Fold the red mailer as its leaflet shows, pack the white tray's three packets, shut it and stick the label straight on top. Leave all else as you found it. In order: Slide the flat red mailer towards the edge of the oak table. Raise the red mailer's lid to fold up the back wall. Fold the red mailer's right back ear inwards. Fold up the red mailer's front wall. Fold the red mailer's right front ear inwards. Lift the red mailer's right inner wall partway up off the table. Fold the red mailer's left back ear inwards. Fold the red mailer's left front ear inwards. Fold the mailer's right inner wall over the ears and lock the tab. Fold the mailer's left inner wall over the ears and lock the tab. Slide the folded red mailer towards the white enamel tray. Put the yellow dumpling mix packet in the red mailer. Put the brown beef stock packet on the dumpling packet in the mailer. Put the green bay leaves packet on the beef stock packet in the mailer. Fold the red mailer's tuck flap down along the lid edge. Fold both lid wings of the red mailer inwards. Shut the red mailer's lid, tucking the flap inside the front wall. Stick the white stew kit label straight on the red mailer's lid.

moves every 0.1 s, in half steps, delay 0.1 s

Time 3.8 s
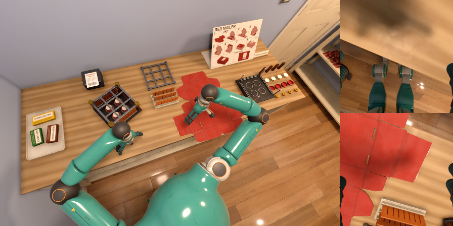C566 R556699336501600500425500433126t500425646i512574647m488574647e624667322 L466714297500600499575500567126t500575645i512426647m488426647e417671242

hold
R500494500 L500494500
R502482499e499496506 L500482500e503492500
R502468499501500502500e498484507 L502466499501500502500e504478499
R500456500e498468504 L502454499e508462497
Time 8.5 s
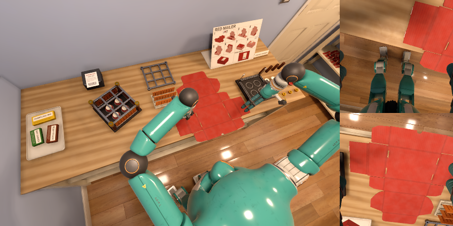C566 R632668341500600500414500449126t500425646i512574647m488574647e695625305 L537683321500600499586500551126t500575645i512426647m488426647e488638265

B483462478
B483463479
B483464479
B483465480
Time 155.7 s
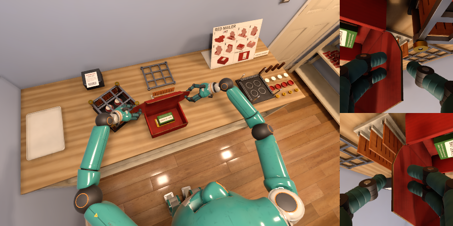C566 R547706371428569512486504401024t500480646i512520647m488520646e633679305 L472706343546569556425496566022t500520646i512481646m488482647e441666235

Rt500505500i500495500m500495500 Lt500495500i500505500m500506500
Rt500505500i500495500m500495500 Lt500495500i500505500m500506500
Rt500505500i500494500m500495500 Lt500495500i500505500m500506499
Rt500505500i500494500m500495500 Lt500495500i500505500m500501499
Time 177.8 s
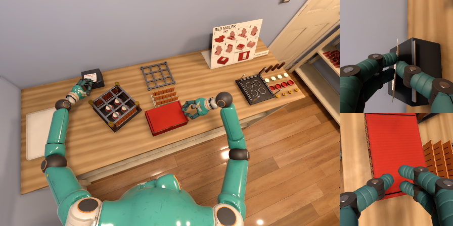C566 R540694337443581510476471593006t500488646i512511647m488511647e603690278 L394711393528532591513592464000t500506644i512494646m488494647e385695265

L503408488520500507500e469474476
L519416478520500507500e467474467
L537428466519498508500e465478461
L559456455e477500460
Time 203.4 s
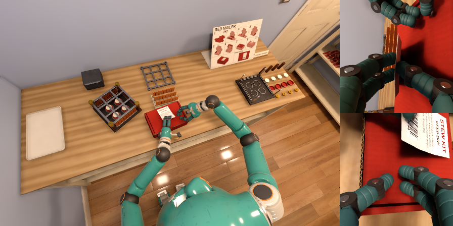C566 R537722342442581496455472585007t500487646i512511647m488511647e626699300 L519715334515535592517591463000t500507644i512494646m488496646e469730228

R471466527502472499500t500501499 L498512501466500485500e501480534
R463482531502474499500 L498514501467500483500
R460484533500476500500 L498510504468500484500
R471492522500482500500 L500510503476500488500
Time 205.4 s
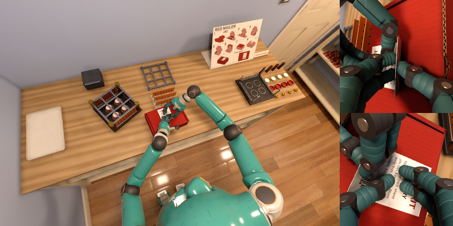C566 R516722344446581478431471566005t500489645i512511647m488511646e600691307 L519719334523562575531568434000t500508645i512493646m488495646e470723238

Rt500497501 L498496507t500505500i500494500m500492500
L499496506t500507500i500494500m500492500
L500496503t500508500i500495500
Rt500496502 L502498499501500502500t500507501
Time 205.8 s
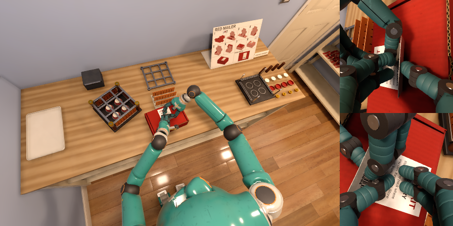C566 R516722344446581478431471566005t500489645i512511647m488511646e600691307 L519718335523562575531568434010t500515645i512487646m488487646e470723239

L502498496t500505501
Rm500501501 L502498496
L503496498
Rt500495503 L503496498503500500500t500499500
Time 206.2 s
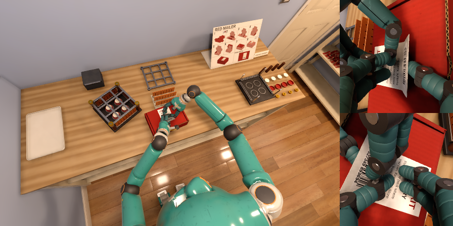C566 R516722344446581478431471566005t500489645i512511647m488511646e600691307 L519718334523562575530569434019t500521646i512485646m488485646e470723239

hold
Rm500502501 L503498498t500497500
hold
Rt500494502 Lt500497499
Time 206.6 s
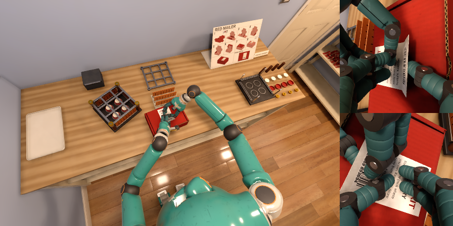C566 R516722344446581478431471566005t500489645i512511647m488511647e600691307 L519718334522561576530570435018t500520646i512485646m488485646e470723238

Rm500501500 Lt500497499
L502498496
Rt500493502 L504496492
L506496491t500497499
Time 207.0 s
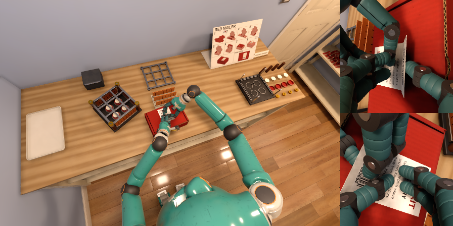C566 R516722344446581478431471566006t500489645i512511647m488512647e600691307 L519718334523561576530570435017t500519646i512485646m488485646e470723238

Rt500493503 L506494488503502500500
Rm500499500 L507494487
L511494484503500500500
L513492480504500502500t500496498
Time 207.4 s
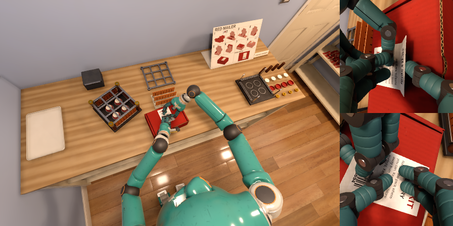C566 R516722344446581478430471566009t500486646i512511647m488512647e600691307 L520718332522560577529571436016t500519646i512485646m488485646e470725236

Rt500497502 L513490477507502502500
L509490483
hold
Rt500498501
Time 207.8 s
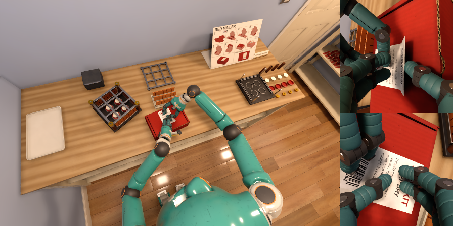C566 R515721344446581478430472566009t500485646i512511647m488511647e600690307 L521717329521558579528573438016t500519646i512485646m488485646e470726235

R502516503
R504514502500498497500t500494501i500505500m500505500 Lt500498499
R507504502497488492500t500492501 L498504501499500498500
R513494500494478489500t500490501 L498506504498500497500t500501501
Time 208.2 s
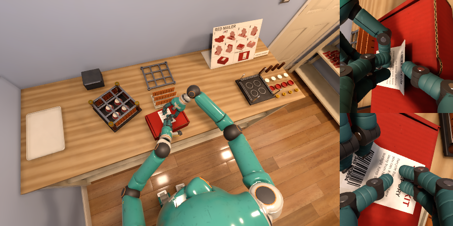C566 R516722343446581477430472566008t500487645i512512647m488512647e600690307 L522716328522558579528573438013t500515645i512485646m488485646e470726235

R526490498494472492500t500491501 L498506504
R538490496496470495500t500496501 L501504502499498498500
R540498497499472498500t500503500 L500504500499498498500
R534508499500478500500t500505499 L500506500499500498500
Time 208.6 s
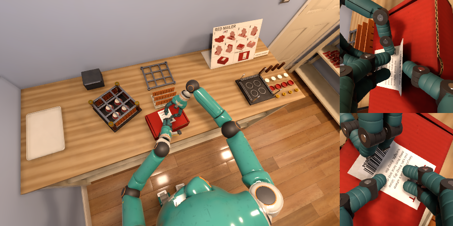C566 R522720343458583463416479549021t500478647i512516647m488516647e596684310 L522717329522558578530572437014t500516645i512485646m488485646e471726234

R519520498500488500500 L498504501499500498500
R506524498 L500502497
L506500488502500499500
L510502480
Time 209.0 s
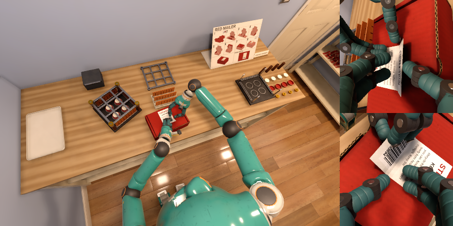C566 R526722342460583460412478542016t500484645i512516647m488516647e597684309 L522717328523559578531572437014t500516646i512485646m488485646e471726234

R498514501 L511502479501500502500
Rm500499500 L509500483501500502500
Rt500498501 L506500491
Rm500498500
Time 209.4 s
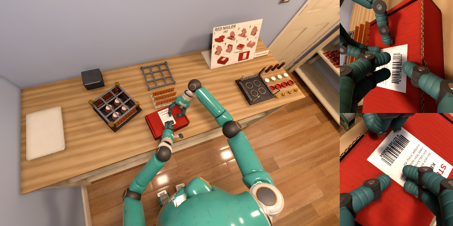C566 R526722342460583460412478542015t500484645i512516647m488517647e596684309 L524717323523557579531573438014t500516646i512485646m488485646e472728231

hold
hold
R496500495501514502500i500499500 L486476495508500504500t500506500i500494500m500493500
R495486486504528505500t500504498i500495498m500495498 L472452489513500507500t500512500i500487500m500487500
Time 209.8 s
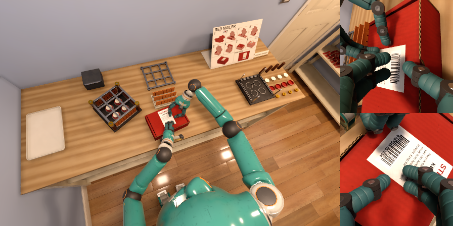C566 R526722342460583461413478543016t500484645i512516647m488516647e596684310 L524717323522557579530573439015t500517646i512485646m488485646e472728231

R490482470504538505500t500512495i500489496m500490496 L448438482517500509500t500511500
R484484457502544503500t500519491i500485494m500486494 L428432475517500509500
R480498450500544503500t500514494 L414440473514498509500e432484477
R479506453498540501500t500493504i500504503m500504503e535534480 L407450473514496509500
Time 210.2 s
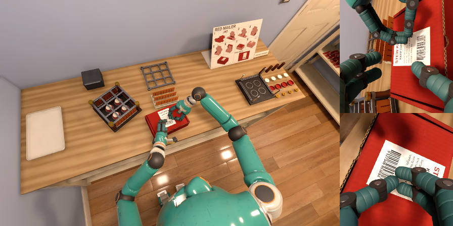C566 R522719334447582479432475569000t500497639i512504643m488505642e610695305 L508701318518547586525583450039t500528646i512472646m488473646e460726228

R484522469498528501500t500488506i500509504m500508504 L401464475510496510500
R492532486498514501500t500490505 L398476475506494508500
R496524495 L396480476506492508500
R502508499i500501500 L402484477505492506500
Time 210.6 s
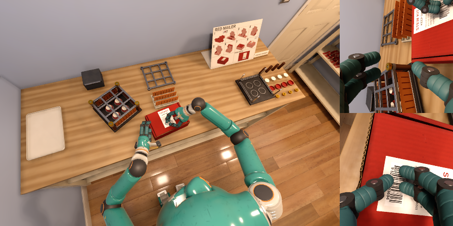C566 R520722330444582486443474578007t500488644i512513646m488511645e613699303 L485695313511542590521588457039t500529646i512472646m488472646e445722218

R508482504500502500500t500503499i500496499m500498500 L437492487501494504500
R516450511501504502500t500505498i500493498m500495499 L480498497
R528424524500500500500t500501499i500499499m500500499
R544418534496496495500t500489502i500511501m500511501
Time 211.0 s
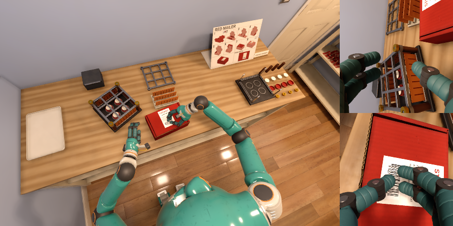C566 R524713333444582487444474579000t500491643i512508645m488509645e615695305 L477693311508542591521588458039t500529646i512472646m488472646e441721214

R550418542492492493500t500481503i500519502m500518502
R554420547488490491500t500483501m500516501
R556420548486488491500t500490500i500510500
R554424544488488491500t500496500m500504500e494410522
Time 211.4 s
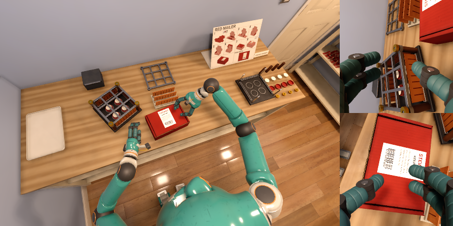C566 R536695342450584477437483576037t500472645i512526647m488526646e614679311 L477694311508542591521588458039t500529646i512472646m488472646e441721214

R532454526494494495500e501436514
R512484509
R501504502499500498500 L500502500500500500500
R500500500
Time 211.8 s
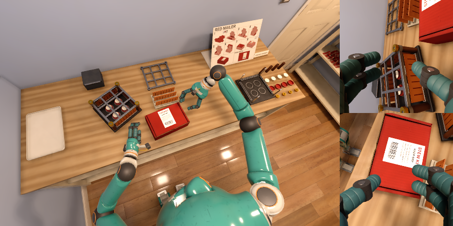C566 R540689346453584473435487575040t500471645i512528646m488527646e614671312 L477694311508542591521588458039t500529646i512472646m488472646e441721214

hold
hold
R500502500
R498504501
hold
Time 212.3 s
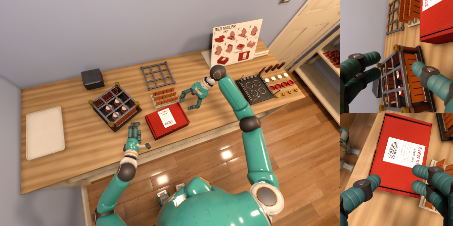C566 R540689346453584473435487575040t500471645i512528646m488527646e614671312 L477693311508541591521588458039t500529646i512472646m488472646e441721214

R500502500
hold
hold
hold
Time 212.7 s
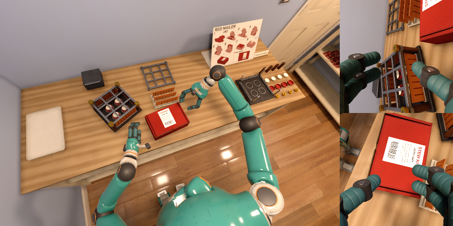C566 R540689346453584473435487575040t500471645i512528646m488527646e614671312 L477693311508541591521588458039t500529646i512472646m488472646e441721214

hold
hold
hold
hold
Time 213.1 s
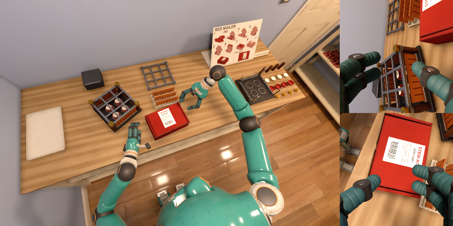C566 R540689346453584473435487575040t500471645i512528646m488527646e614671312 L477693311508541591521588458039t500529646i512472646m488472646e441721214

done
